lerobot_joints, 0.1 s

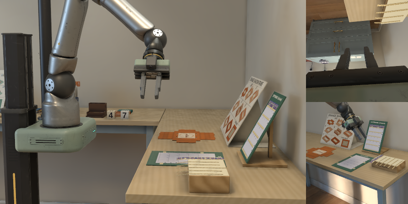R joints 29 12 7 117 -56 50 -74, 420 -311 1055, -2 -66 -75, 100 -2 -2, 32. Torso joints 510. Camera 545 -1537 1178, -9 99 -12, 100 9 0
{"j1.pos": 29.1, "j2.pos": 12.4, "j3.pos": 6.7, "j4.pos": 117.3, "j5.pos": -56.4, "j6.pos": 49.7, "j7.pos": -73.9, "grip.pos": 29, "t1.pos": 509.7}

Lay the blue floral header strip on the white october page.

{"j1.pos": 30.9, "j2.pos": 11.5, "j3.pos": 6.5, "j4.pos": 120.6, "j5.pos": -55.3, "j6.pos": 39.3, "j7.pos": -71.1, "grip.pos": 18, "t1.pos": 509.7}
